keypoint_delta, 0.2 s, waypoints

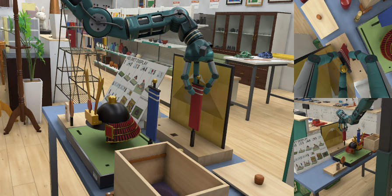R 180 208 913, 8 98 -16, -85 15 51, 34, tips 0 -25 152, 22 13 152, -22 13 152. Base. Camera 1208, 1 26 97, 100 -5 0

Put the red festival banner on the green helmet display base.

R499516498486504514519498494t500512500i491495500m509495500 B500500499
